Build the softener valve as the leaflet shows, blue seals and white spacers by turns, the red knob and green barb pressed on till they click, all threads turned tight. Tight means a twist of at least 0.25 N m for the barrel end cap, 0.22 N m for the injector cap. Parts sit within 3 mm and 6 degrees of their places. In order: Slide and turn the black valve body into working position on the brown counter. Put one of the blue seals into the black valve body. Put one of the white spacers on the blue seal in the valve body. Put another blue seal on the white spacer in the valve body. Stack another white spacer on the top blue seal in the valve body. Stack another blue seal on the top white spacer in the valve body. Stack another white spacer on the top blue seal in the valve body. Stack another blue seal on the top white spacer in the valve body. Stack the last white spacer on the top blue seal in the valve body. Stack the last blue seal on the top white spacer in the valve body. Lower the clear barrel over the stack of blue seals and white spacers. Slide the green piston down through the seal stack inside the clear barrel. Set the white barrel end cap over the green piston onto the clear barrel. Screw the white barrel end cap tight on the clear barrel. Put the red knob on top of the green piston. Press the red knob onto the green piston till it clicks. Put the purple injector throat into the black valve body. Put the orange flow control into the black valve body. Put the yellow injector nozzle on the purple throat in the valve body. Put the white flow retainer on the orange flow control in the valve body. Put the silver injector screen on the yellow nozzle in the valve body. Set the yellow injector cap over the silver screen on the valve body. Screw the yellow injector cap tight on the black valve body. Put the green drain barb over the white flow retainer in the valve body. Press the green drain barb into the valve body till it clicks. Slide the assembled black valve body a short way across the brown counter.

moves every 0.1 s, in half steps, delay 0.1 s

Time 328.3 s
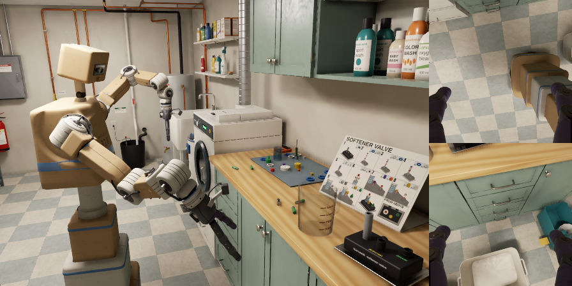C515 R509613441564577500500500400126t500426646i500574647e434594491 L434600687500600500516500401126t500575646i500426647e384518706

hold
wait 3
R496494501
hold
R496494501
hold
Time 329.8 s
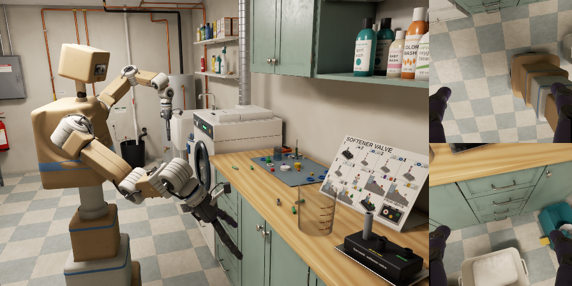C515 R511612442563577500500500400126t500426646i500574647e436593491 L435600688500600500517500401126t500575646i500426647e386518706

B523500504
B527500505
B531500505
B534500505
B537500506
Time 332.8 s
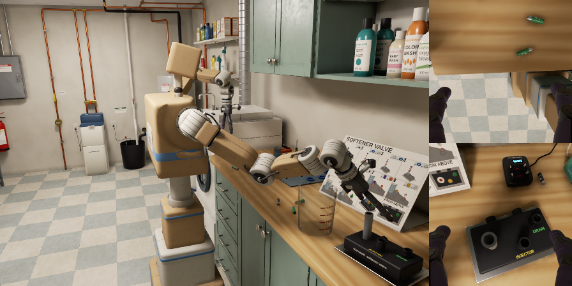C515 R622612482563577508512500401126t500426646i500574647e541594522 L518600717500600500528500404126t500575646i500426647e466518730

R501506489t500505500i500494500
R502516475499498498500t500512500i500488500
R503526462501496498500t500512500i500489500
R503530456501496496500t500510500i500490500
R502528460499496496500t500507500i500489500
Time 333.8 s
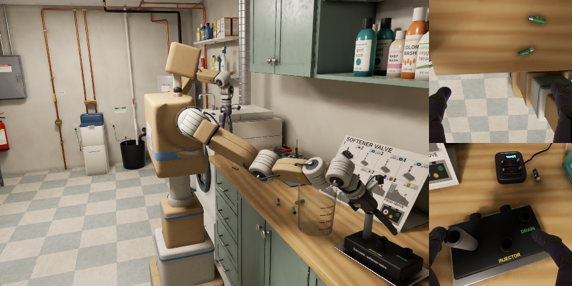C515 R624622471565575512516502401110t500421641i500548646e541589512 L517600718500600500528500404126t500575646i500426647e466518730

Ri500488501
Ri500488500
Rt500523507i500495499
Rt500538509i500477493
Rt500555507i500459481
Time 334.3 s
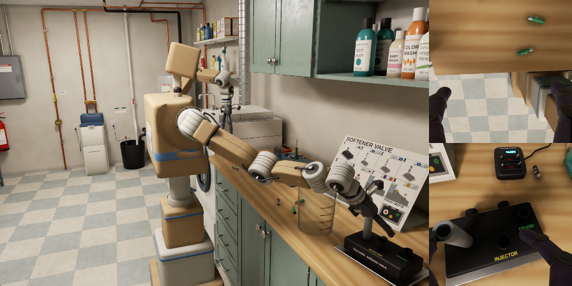C515 R624624470564576512517501402099t500417640i500532647e540589512 L518600718500600500528500404126t500575646i500426647e466518729

Rt500567502i500450471
Rt500564500i500467479
Rt500567491i500482491
Rt500561489i500499507
Rt500556488i500504510
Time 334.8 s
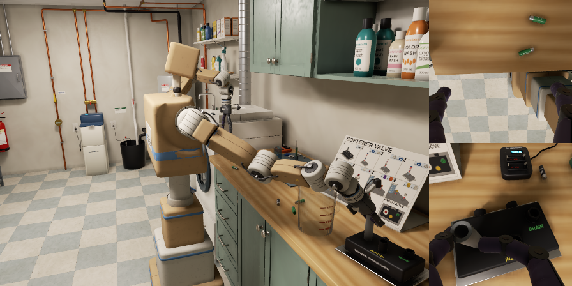C515 R623624473564576514519502402025t500440645i500482621e541589512 L517600718500600500528500404126t500575646i500426647e467517729

Ri500503505
Rt500540493i500505506
R493492479498502499500t500500504i500535519
Rt500466508i500567520
Rt500455503i500576511
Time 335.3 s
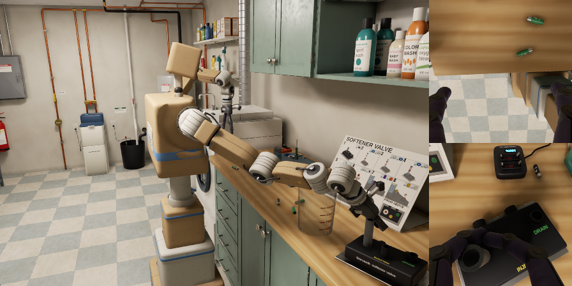C515 R625626470564576511517500401002t500474644i500493637e540590512 L518600717500600500528500404126t500575646i500426647e466518729

R496488493t500459496i500560498
R498484501500500500500t500473493i500533494
R497474503t500491497
R497460503t500501500
R497452497
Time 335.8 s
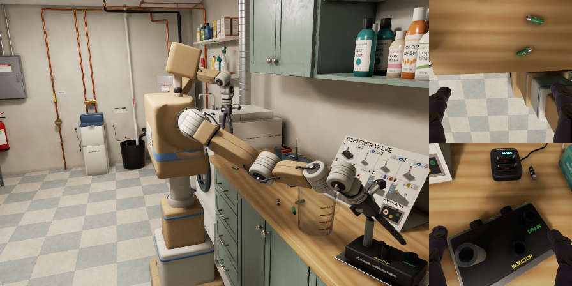C515 R624623468565576511516500401126t500421644i500572647e541588511 L518600717500600500528500404126t500575646i500426647e466518729

R497456488t500502501
R498466484
R498476484
R497486490
hold
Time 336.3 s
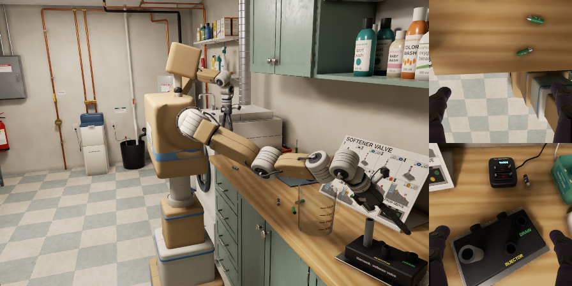C515 R625613465565576511516500401126t500425646i500574647e542583508 L518600717500600500528500404126t500575646i500426647e466518730

R498496501
hold
hold
Rt500512500i500488500
hold
Rt500511500i500489500
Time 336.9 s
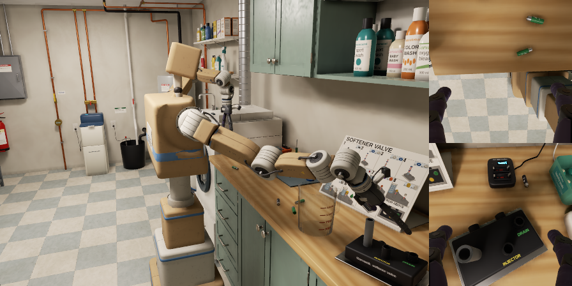C515 R625613464565576511516500401119t500432647i500567647e542582507 L518600717500600500528500404126t500575646i500426647e466518730

Rt500507499i500490499
Rt500506500i500489500
Rt500506500i500489500
Rt500506500i500488500
Rt500507500i500488500
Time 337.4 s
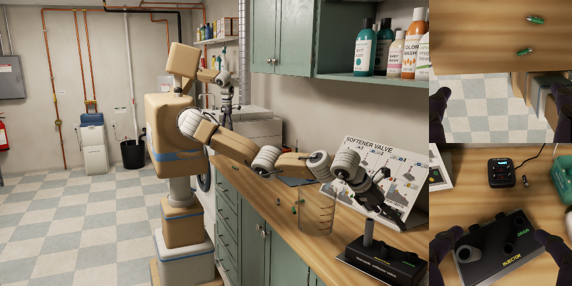C515 R625613464565576511516500401091t500444646i500551647e542582507 L518600717500600500528500404126t500575646i500426647e466518730

Rt500508500i500488500
Rt500508500i500488500
Rt500508500i500488500
Rt500508500i500490500
Rt500508500i500495500
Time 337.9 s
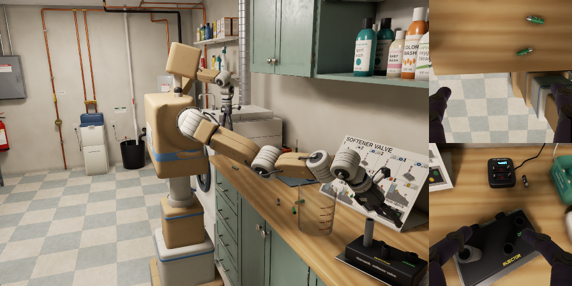C515 R625613464565576511516500401061t500456646i500533647e542582507 L518600717500600500528500404126t500575646i500426647e466518730

Rt500511500i500497500
Rt500512500i500498500
Rt500510498i500483495
Rt500504500i500499500
hold
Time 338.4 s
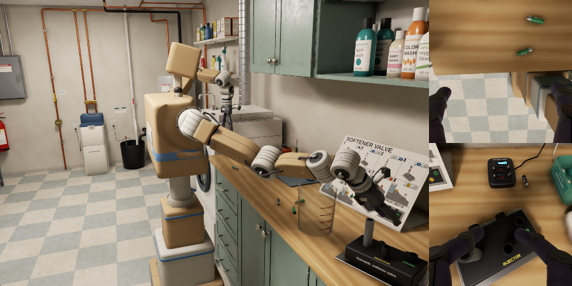C515 R625613464565576511516500401034t500471645i500522645e542582507 L518600717500600500528500404126t500575646i500426647e466518730

hold
hold
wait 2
R497494503
hold
hold
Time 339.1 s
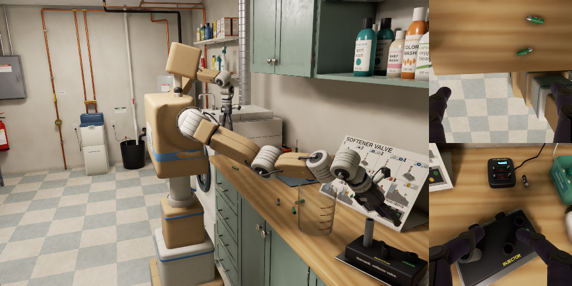C515 R625613464565576511516500401041t500471646i500528647e542582507 L518600717500600500528500404126t500575646i500426647e466518730

hold
R495500497500500494500
R492506492501498489500
R485514483503498481500
R481522476504498476500
